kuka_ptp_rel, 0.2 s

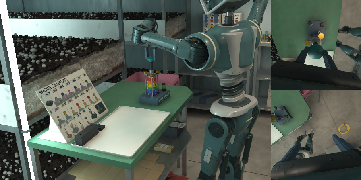R joints -10 126 35 105 -49 99 -147, 350 -325 1316, 0 0 -100, 0 -100 0, 110. L joints 103 18 -96 78 -78 91 -25, 511 60 1149, 1 0 -100, -99 -10 -1, 50. Torso joints 501. Base. Camera -866 1485 1653, 69 -64 -34, -69 -72 -6

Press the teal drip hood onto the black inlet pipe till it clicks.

R: PTP_REL {A1 0.43, A2 -0.22, A3 -0.02, A4 0.35, A5 0.01, A6 0.15, A7 0.21}
L: PTP_REL {A1 1.21, A2 0.27, A3 0.71, A4 0.53, A5 0.77, A6 1.18, A7 0.40}
L: GRIP(40.1)
